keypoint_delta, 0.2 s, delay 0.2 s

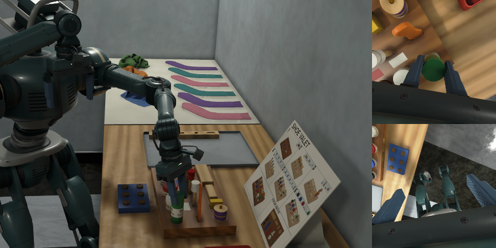R -294 461 1233, 0 100 0, -75 0 -66, 110. L 20 741 1205, 21 97 -15, -58 0 -81, 35. Base. Camera 859, 2 39 92, 100 -5 0

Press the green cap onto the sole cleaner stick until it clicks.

R500500500 L500505500521500528480500471 B500500500
